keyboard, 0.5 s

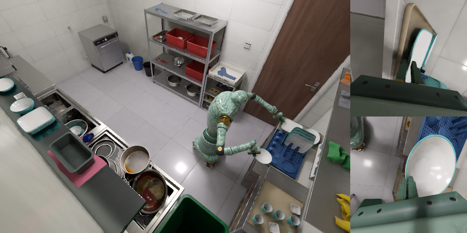R 786 1513 783, 40 92 -1, 91 -40 -13, 2. L 1369 1666 1331, 68 49 -55, 38 -87 -31, 13. Base. Camera 2499, 1 76 65, 100 -1 0

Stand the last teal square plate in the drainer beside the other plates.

R> x2 L> d4 f3 s2
